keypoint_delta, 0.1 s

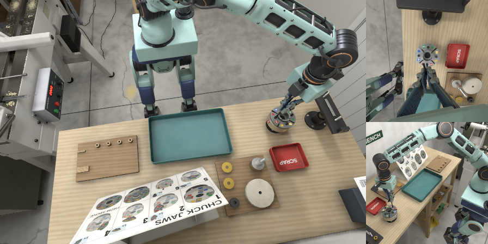R 354 638 340, 0 100 0, 47 0 -89, 4. Base. Camera 809, -2 91 41, 100 2 0

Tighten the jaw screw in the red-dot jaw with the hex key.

R500501500511500498489500502 B500500500
